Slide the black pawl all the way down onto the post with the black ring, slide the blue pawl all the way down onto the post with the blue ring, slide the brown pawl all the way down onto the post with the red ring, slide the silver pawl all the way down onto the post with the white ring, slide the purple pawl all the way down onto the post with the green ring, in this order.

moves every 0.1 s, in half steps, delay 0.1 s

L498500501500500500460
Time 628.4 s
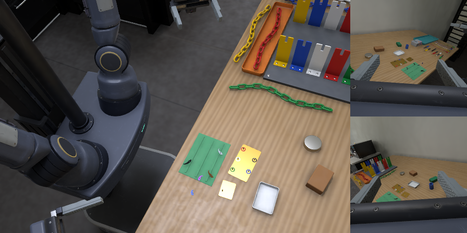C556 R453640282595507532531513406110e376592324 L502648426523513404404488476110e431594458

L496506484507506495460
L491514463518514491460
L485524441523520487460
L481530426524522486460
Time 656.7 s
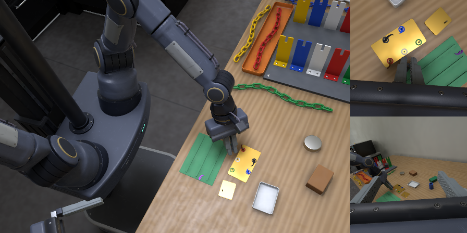C556 R453641281595507532531513406110e376592324 L519707350513593465406500465006e463601404

L529504465
L523506471
L508506488
L501504497
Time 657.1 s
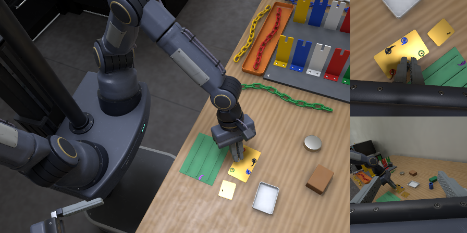C556 R453641281595507532531514406110e376592324 L523708345512593466406500465006e466604399

L501504502
L501504502
L499504503
L499504503
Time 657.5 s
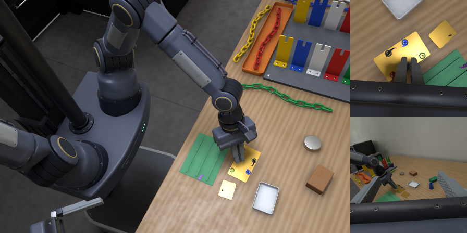C556 R453641281595507532531513406110e376592324 L523709344513593465406500465006e466605399

L499504503
L499504503
L497504503
hold
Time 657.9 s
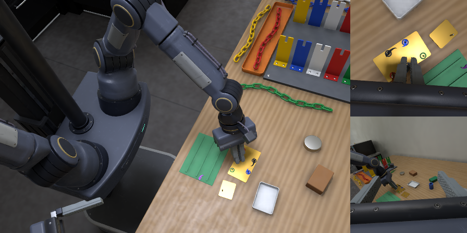C556 R453641281595507532531513406110e376592324 L523710344513593465406500465006e467605399

hold
L498506501
L498510501
L498510501
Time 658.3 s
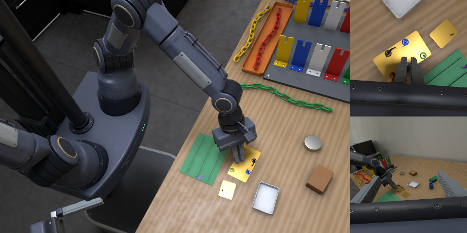C556 R453641281595507532531514406110e376592324 L523712344513593465406500465006e467606398

L499504503500500500507
hold
L499500503
hold
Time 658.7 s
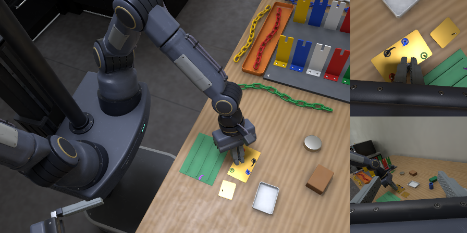C556 R453641281595507532531514406110e376592324 L523712344513593465406500465013e468606398

hold
hold
L499482503
L494466502500498500511
L474464493506488504500
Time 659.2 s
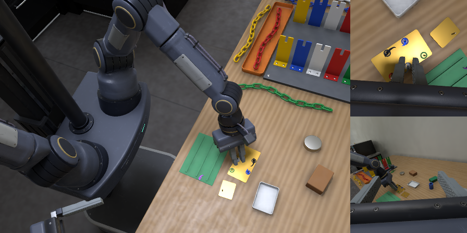C556 R453641281595507532531514406110e376592324 L523710344513593466406500465013e466604399

L448474484517478510500
L430486476520474513500
L420494472520472513500
L416504473520470513500
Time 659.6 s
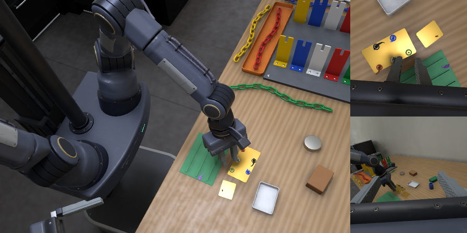C556 R453641281595507532531514406110e376592324 L509705339509598480415497448024e451604389

L418514477522472513500e427526437
L430520481522472513500e430540427
L454520486520474511500e447546433
L476514494511484506500e473532459
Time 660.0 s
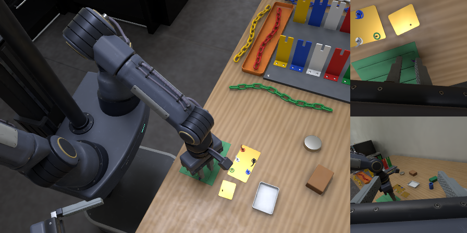C556 R453641281595507532531514406110e376592324 L495709335503600497428500431024e437611374

L492506501503494503500e490514487
hold
hold
L500506500500500500497
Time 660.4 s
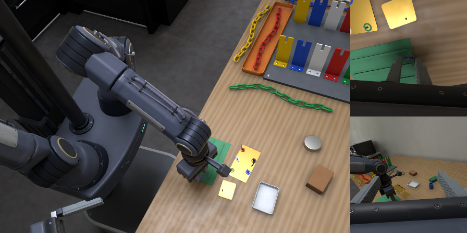C556 R453641281595507532531513406110e376592324 L494710335501600499430500429024e436613373

L500514500500498500500e497512486
L499514503e491514484
L499510503e491510489
L499506503e495508493
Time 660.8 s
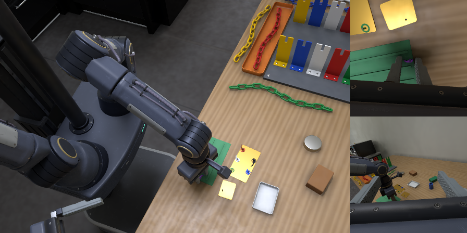C556 R453641281595507532531514406110e376592324 L494713334501600499430500428021e435616370

L499504503e499504496
L499502503e499502498
L499502503498500501495e499500498
Le499502498
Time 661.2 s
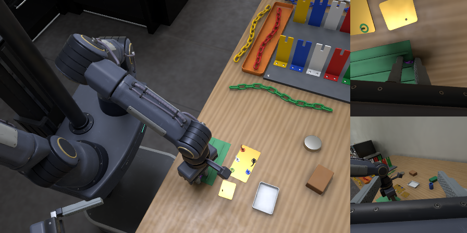C556 R453641281595507532531513406110e376592324 L494713334501600499430500428018e435616370

hold
hold
hold
L499492503500506500495
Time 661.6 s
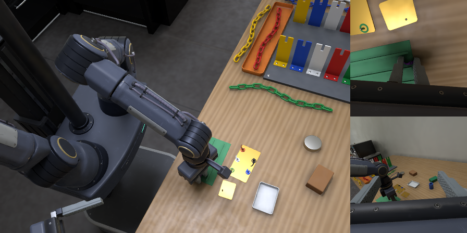C556 R453641281595507532531514406110e376592324 L494713334501600499430500429018e435616370

L503480503500512500500
L523468508499522498500
L545466516499530498500
L568478524500532500500
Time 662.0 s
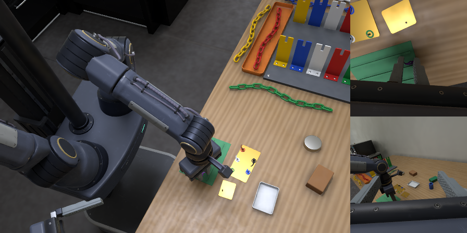C556 R453641281595507532531513406110e376592324 L499708336501600498420500440017e438614372

L582490527500534500500
L572500525500534500500
L552504518500532500500
L525502509499520498500
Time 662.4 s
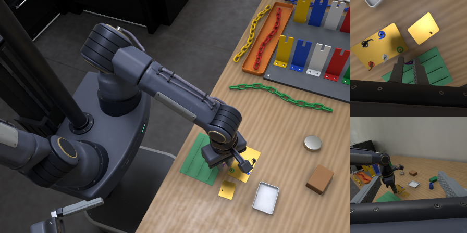C556 R453641281595507532531514406110e376592324 L514708340500600499408500462017e452615375

L506500504
hold
hold
L511502496
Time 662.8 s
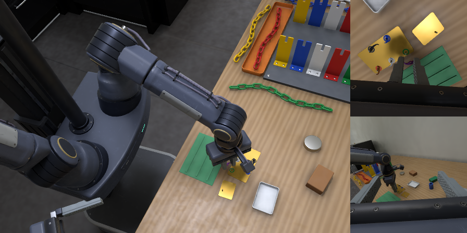C556 R453641281595507532531513406110e376592324 L515708341501600498407500464017e452615375

L522504489
L518506491
L507504497
L501504502
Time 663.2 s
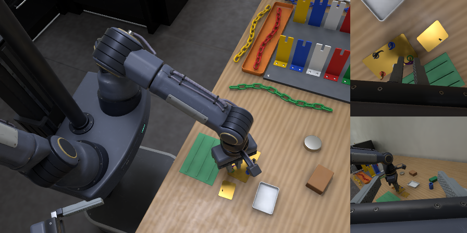C556 R453641281595507532531514406110e376592324 L518709339501600498407500464017e455618374

L499504503
L499506503
L499504503
L499504503
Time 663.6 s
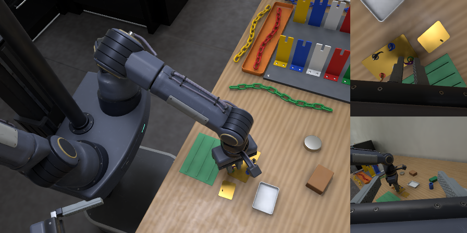C556 R453641281595507532531514406110e376592324 L518710339501600498407500464017e455618373

L499504503
L499504503
L499502503
hold
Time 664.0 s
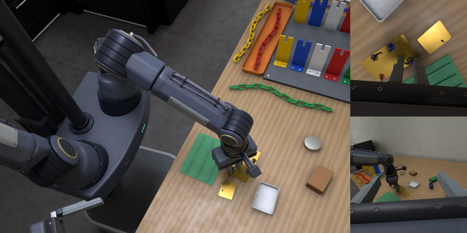C556 R453641281595507532531513406110e376592324 L518711339501600498407500464017e456618373

hold
L498506501
L498510501
L498512501
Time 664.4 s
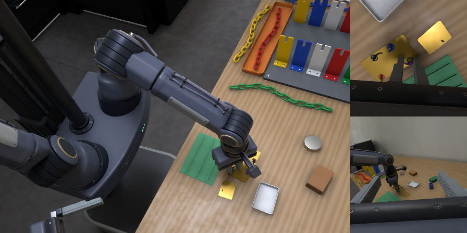C556 R453641281595507532531513406110e376592324 L518712339501600498407500464018e456619373

L498510501500500500510
L498508501500500500507
hold
L498506501
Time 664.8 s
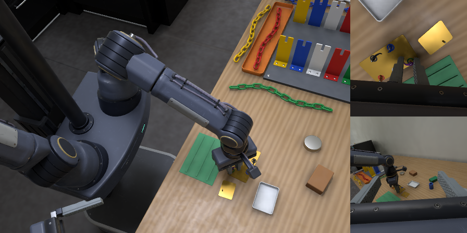C556 R453641281595507532531514406110e376592324 L518712339501600499407501464017e456619373

hold
hold
hold
hold
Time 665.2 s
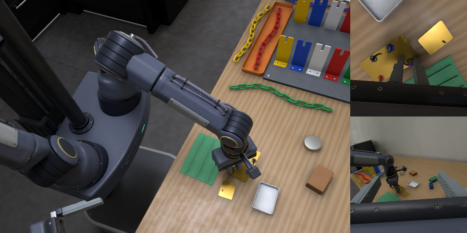C556 R453641281595507532531514406110e376592324 L518713339501600499407500464025e456619372

hold
L501500502498500501500
hold
hold
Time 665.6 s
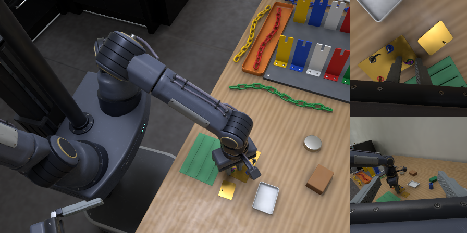C556 R453641281595507532531514406110e376592324 L518713339501600498407500464025e456619373

L499500503
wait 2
L499482503
L497462503500500500536
L485440506
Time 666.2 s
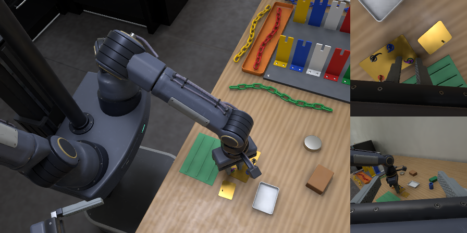C556 R453641281595507532531514406110e376592324 L518709339501600498407500464025e455618374

L470428512
L450426520
L437438525
L439456525
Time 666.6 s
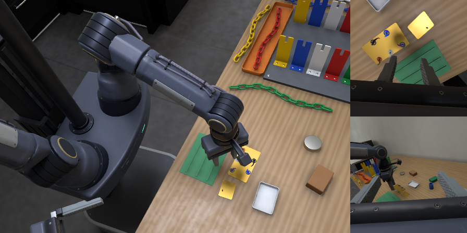C556 R453641281595507532531514406110e376592324 L507694343501600498407500464061e446608381

L451470522
L473486513
hold
hold
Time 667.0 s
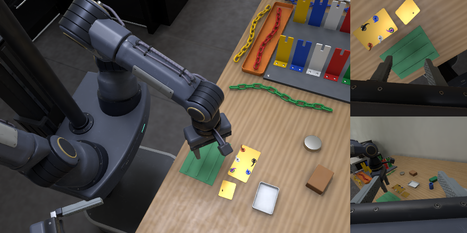C556 R453641281595507532531514406110e376592324 L502691344501600498407500464061e440604385

hold
hold
hold
hold
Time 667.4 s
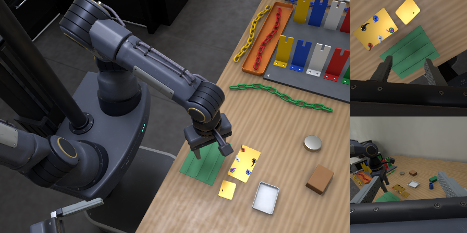C556 R453641281595507532531514406110e376592324 L502691344501600498407500464061e440604384

hold
hold
hold
hold
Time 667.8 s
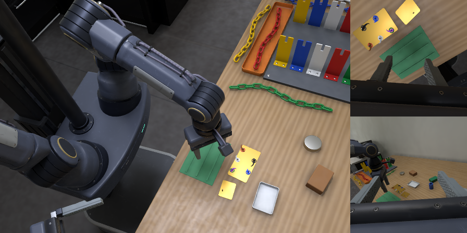C556 R453641281595507532531514406110e376592324 L502691344500600498407500464061e440604384

done
